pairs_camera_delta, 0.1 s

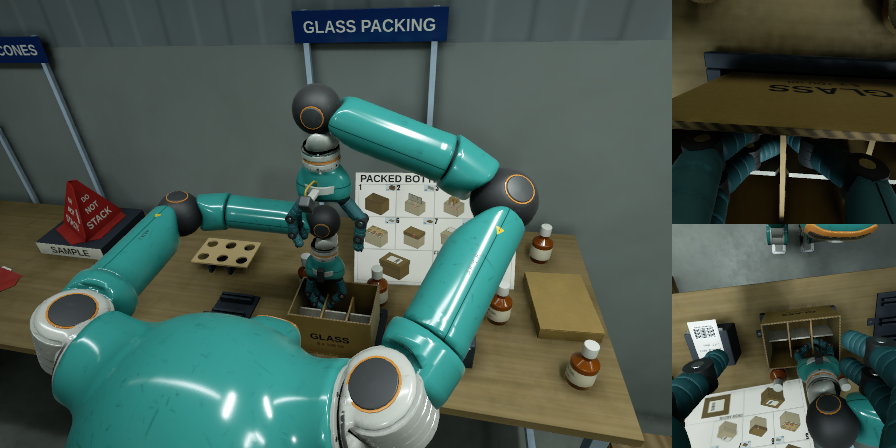R -12 27 767, 6 82 57, -96 -11 27, 87, tips 0 -53 146, 12 52 147, -12 52 147. L -23 189 1060, 1 83 56, 97 12 -20, 0, tips 0 9 145, 12 -8 146, -12 -7 146. Base. Camera 1681, -6 -82 -57

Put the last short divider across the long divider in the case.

R: position x=+0 y=+0 z=+0 grip=+1 thumb thumb_x=+0 thumb_y=+0 thumb_z=+0 index index_x=+0 index_y=+1 index_z=+0 middle middle_x=+0 middle_y=+1 middle_z=+0 | L: position x=+0 y=+0 z=+0 thumb thumb_x=+0 thumb_y=+1 thumb_z=+0 index index_x=+0 index_y=-1 index_z=+0 middle middle_x=+0 middle_y=-1 middle_z=+0
